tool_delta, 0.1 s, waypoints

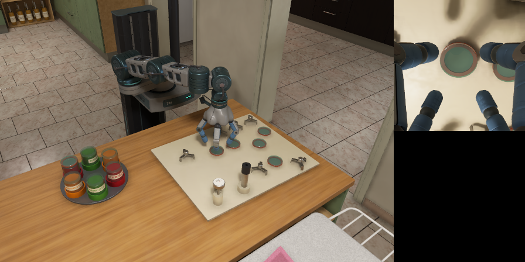R 82 774 1022, 0 100 0, 99 0 -12, 72, tips 0 -46 157, 45 0 158, 0 45 158, -45 0 158. Base. Camera 847, 0 58 81, 100 0 0

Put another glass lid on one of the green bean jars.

R500501530500500500499t500500500i500500500m500500500r499500500 B501500499
